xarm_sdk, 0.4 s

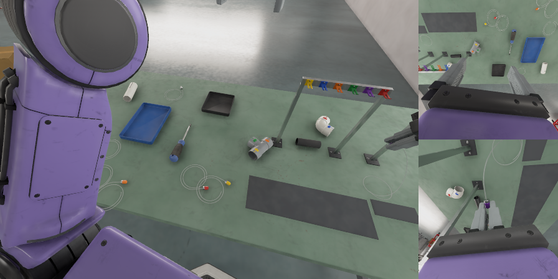R 646 -303 200, 20 26 -94, -93 -25 -27, 11. L 514 138 524, 0 0 -100, 0 100 0, 94. Base. Head 25 50. Camera 120 33 615, 58 27 -77, 42 -91 0
right.set_servo_cartesian([645.5, -303.3, 199.5, -164.3, 11.2, -71.9])
right.set_gripper_position(95)
left.set_servo_cartesian([513.6, 137.8, 523.7, 180.0, 0.1, 180.0])
left.set_gripper_position(850)
base.move(0.0, 0.0, 0.0)
head.move(25.0, 49.9)

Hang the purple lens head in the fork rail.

right.set_servo_cartesian([632.5, -268.2, 261.1, -156.3, 23.5, -82.3])
right.set_gripper_position(0)
left.set_servo_cartesian([513.9, 137.3, 523.7, 180.0, 0.1, 180.0])
